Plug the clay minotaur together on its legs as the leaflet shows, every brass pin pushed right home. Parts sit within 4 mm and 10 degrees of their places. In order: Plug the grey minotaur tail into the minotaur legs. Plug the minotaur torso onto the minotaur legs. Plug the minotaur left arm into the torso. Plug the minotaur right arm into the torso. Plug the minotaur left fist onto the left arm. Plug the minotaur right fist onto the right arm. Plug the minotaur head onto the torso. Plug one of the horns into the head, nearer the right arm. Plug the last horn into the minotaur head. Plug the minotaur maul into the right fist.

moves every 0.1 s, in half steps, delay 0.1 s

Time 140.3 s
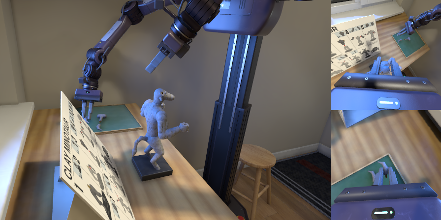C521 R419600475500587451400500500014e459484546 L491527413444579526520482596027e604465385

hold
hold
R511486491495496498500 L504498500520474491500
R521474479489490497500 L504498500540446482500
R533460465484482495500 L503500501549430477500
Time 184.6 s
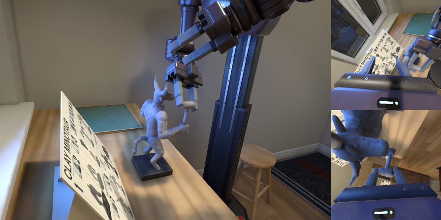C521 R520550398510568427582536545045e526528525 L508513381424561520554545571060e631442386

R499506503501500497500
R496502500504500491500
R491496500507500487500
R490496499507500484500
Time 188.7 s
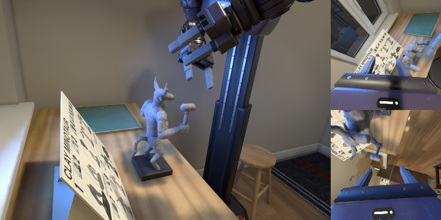C521 R530536416510568428582536545081e537526541 L508513381424561520554545571060e631442386

hold
hold
hold
hold
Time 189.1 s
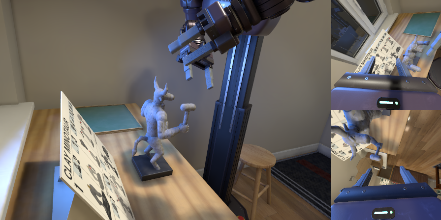C521 R530536416510568428582536545081e537526541 L508513381424561520554545571060e631442386

hold
hold
hold
hold
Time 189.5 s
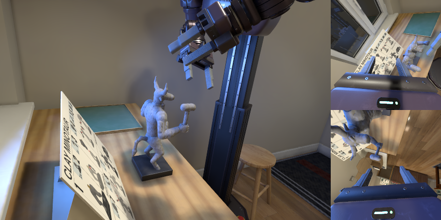C521 R530536416510568428582536545081e537526541 L508513381424561520554545571060e631442386

done
